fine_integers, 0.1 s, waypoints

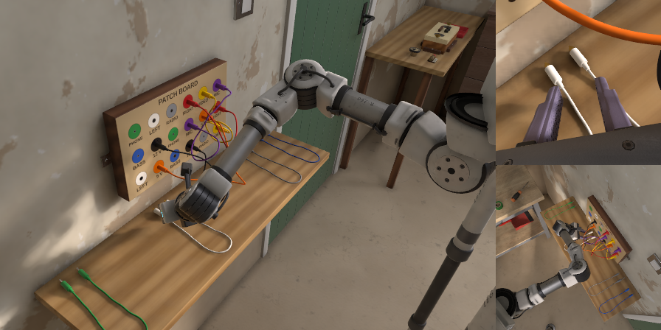R 824 86 884, 54 -47 -69, -66 -75 0, 37. Base. Camera 417 737 1608, 26 -75 -61, -93 -36 5
82429,8583,88450,24958,-9325,10585,3670,0,0,0

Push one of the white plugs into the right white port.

84631,5942,88003,24947,-9307,10588,3670,1,-90,0
